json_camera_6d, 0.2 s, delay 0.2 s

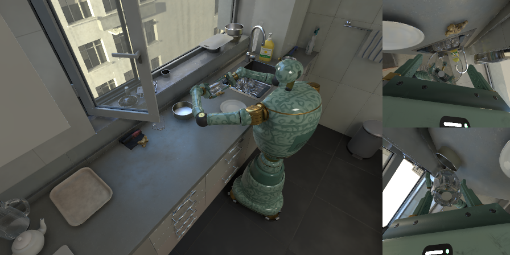R 234 -340 1682, -86 52 -5, 50 84 20, 69. L 163 -298 1678, 62 -18 77, -50 -84 21, 110. Base. Camera 1137, -3 -71 -71
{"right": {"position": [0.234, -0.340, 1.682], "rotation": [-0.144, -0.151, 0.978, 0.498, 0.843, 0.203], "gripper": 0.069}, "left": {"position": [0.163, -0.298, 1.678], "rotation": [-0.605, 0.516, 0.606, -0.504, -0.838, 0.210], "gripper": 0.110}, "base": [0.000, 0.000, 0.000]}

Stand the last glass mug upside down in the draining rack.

{"right": {"position": [0.296, -0.367, 1.700], "rotation": [-0.073, -0.198, 0.977, 0.586, 0.785, 0.203], "gripper": 0.059}, "left": {"position": [0.103, -0.266, 1.660], "rotation": [-0.709, 0.515, 0.481, -0.454, -0.856, 0.247], "gripper": 0.110}, "base": [0.000, 0.000, 0.000]}
